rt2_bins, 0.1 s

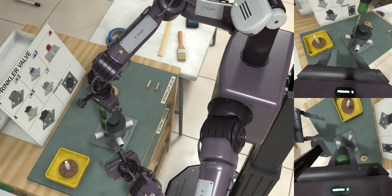R 490 115 249, 0 0 -100, 94 -33 0, 29. L 422 218 131, 63 -43 -65, -57 -82 0, 76. Base. Camera 91 801 1434, 19 -55 -81, -94 -35 1

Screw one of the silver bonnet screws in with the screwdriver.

0 128 128 128 129 128 114 254 128 128 128 128 128 128 80 128 128 128
